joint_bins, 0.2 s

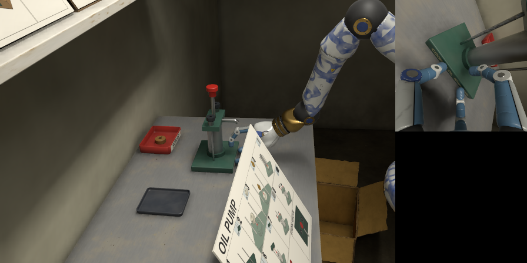R joints -4 45 -13 116 151 43 -99, 663 -4 33, 82 18 -54, 45 -79 42, 54, tips 0 -39 146, 21 13 143, -36 19 145. Torso joints 507. Base. Camera 269 1084 721, 38 -80 -47, -91 -40 -8

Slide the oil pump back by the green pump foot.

127 131 129 119 127 122 132 67 128 123 130 136 132 132 121 132 131 128 128 128 128
